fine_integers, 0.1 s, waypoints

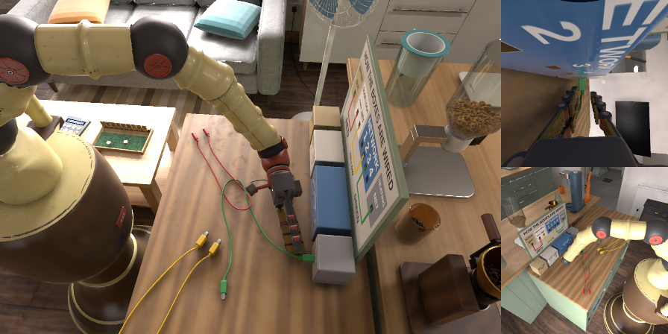R 709 -90 48, 26 -96 -13, 1 -13 99, 24. Base. Camera 635 -382 768, -6 58 -81, 100 9 -1
70881,-8978,4804,16927,2094,2137,2391,0,0,0

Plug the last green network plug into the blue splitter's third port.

69339,-8690,6272,17771,1995,2087,2387,1,11,0
